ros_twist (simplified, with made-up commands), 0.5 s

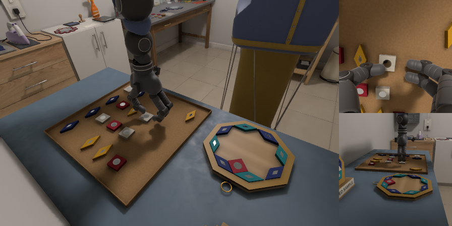R 695 -340 32, 0 0 -100, 7 100 0, 42, tips 0 -33 159, 15 32 160, -15 32 160. Camera 1103 -26 461, -67 -38 -64, -46 89 -5

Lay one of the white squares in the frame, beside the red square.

twist: {linear: {x: -0.006, y: -0.031, z: -0.032}, angular: {x: 0.00, y: 0.01, z: -0.07}}
gripper: {position: 0.042}
thumb: {thumb_x: 0.000, thumb_y: 0.000, thumb_z: 0.000}
index: {index_x: 0.000, index_y: 0.000, index_z: 0.000}
middle: {middle_x: 0.000, middle_y: 0.000, middle_z: 0.000}
